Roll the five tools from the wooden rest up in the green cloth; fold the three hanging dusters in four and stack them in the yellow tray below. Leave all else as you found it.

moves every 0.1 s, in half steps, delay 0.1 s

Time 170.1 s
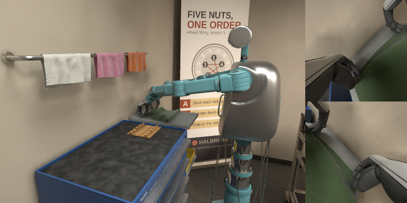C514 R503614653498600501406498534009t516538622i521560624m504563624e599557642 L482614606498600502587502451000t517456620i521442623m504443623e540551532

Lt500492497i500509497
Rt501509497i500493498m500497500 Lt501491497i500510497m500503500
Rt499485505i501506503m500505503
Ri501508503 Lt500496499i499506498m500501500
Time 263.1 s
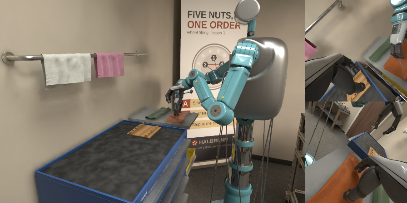C514 R547610605501600500461501408070t515504625i521589626m504589625e621549641 L532575549482598511583521448036t515479624i521428625m504428625e576568469

R500512500
R500508500
R500506500
hold
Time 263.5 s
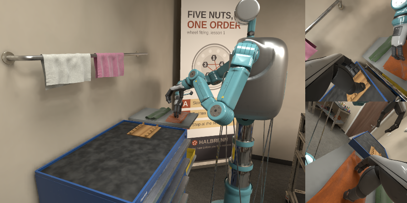C514 R547613605500600500461501408070t515504625i521589626m504589625e621550641 L532575549482598511583521448036t515479624i521428625m504428625e576568469

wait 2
R500500500
R500504500
R500508500
R500508500
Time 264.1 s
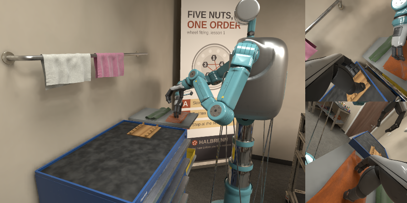C514 R547613605500600501461501408070t515504625i521589626m504589625e621550640 L532575549482598511583521448036t515479624i521428625m504428625e576568469

R500508500
R500510500
Rm500499500
Rt500504500i500497500m500499500 L500500500
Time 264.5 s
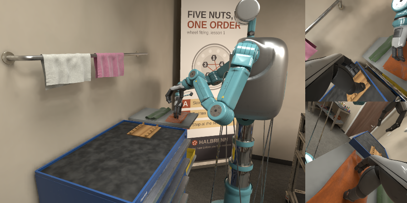C514 R547614605500600500461500408070t515503625i521589626m504588625e621551640 L532575549482598511583521448036t515479624i521428625m504428625e576568469

Rt500506500i500496500m500498500
hold
hold
Rt500503500m500498501
Rt500502500
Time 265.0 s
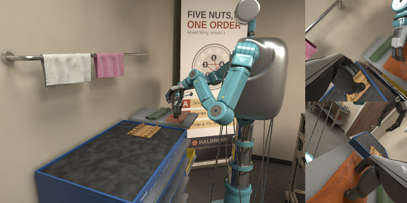C514 R547614605500600500461500408065t515507625i521587625m504587625e621551640 L532575549482598511583521448036t515479624i521428625m504428625e576568469

Rt500501500
hold
Rm500498500
hold
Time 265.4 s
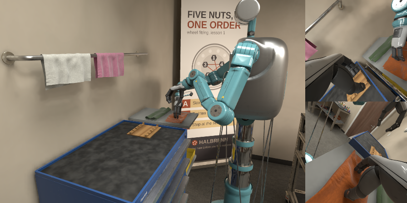C514 R547614605500600500461500408064t515507625i521586626m504585625e621551640 L532575549482598511583521448036t515479624i521428625m504428625e576568469

Rt500499500
hold
R502508505500500500500
hold
R504510505
Rt500503500i500498500m500499500
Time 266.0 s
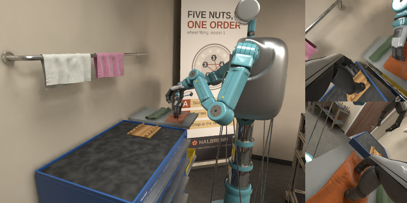C514 R547614605499600500461500408063t515507625i521585626m504585625e621551640 L532575549482598511583521448036t515479624i521428625m504428625e576568469

R504508505t500507500i500495500m500497500
Rt501511500i500493500m500496500
Rt501518498i500488499m500493499
Rt501520497i500487498m500492499
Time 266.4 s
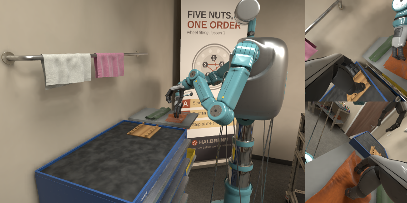C514 R547614605499600500461500408051t515515624i521579625m504581625e622551640 L532575549482598511583521448036t515479624i521428625m504428625e576568469

Ri500489499m500492500
Rt500506499m500493500
R501508502t500499501
Rt500496502i500499501m500497501
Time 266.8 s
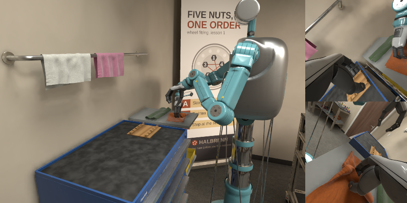C514 R547614605499600500461499408027t516528622i521569624m504572624e622551640 L532575549482598511583521448036t515479624i521428625m504428625e576568469

Rm500498501
hold
Rt500495501i500503500m500501500
Rt499492501i500507500m500505500
Rt499491501i500508500m500506500
Rt499490501i500507501m500506501
